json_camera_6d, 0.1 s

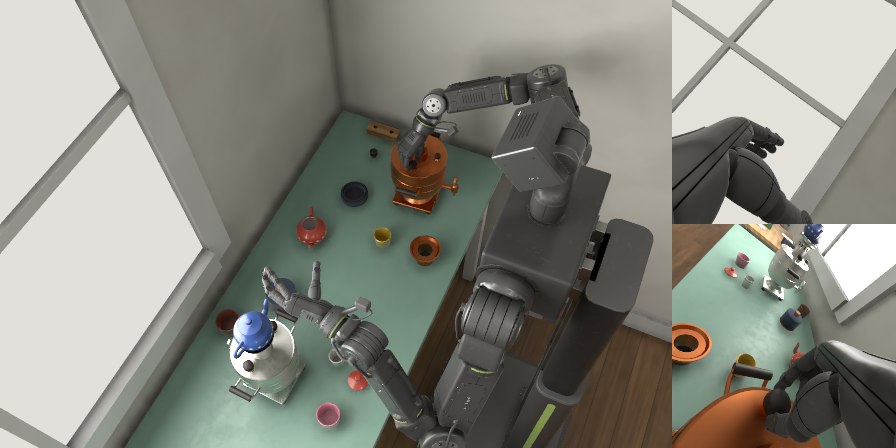R 218 -171 1888, 10 54 83, -80 55 -26, 12, tips 9 21 105, 16 54 106, 5 38 58, -8 35 52, -18 33 46. L -84 87 1273, -28 -81 52, 94 -11 32, 81, tips 13 10 103, 18 -89 104, 3 -90 105, -11 -90 102, -24 -88 86. Base. Camera 1748, -9 -53 -84
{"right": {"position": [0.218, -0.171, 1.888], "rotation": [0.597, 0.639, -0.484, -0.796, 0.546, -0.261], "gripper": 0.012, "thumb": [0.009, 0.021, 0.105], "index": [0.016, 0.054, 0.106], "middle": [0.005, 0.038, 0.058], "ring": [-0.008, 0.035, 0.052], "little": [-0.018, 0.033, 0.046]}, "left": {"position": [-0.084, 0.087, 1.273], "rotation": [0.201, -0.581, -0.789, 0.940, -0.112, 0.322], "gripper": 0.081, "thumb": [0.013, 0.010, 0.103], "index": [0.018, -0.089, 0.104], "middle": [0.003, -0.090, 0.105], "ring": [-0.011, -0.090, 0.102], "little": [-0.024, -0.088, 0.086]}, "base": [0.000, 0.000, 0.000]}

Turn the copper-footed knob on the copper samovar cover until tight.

{"right": {"position": [0.219, -0.171, 1.888], "rotation": [0.597, 0.640, -0.485, -0.796, 0.546, -0.260], "gripper": 0.000, "thumb": [0.012, 0.020, 0.105], "index": [0.012, 0.055, 0.106], "middle": [0.005, 0.038, 0.057], "ring": [-0.008, 0.035, 0.053], "little": [-0.018, 0.033, 0.046]}, "left": {"position": [-0.084, 0.087, 1.273], "rotation": [0.201, -0.580, -0.789, 0.940, -0.112, 0.322], "gripper": 0.081, "thumb": [0.013, 0.010, 0.103], "index": [0.018, -0.089, 0.104], "middle": [0.003, -0.089, 0.105], "ring": [-0.011, -0.090, 0.102], "little": [-0.024, -0.088, 0.086]}, "base": [0.000, 0.000, 0.000]}
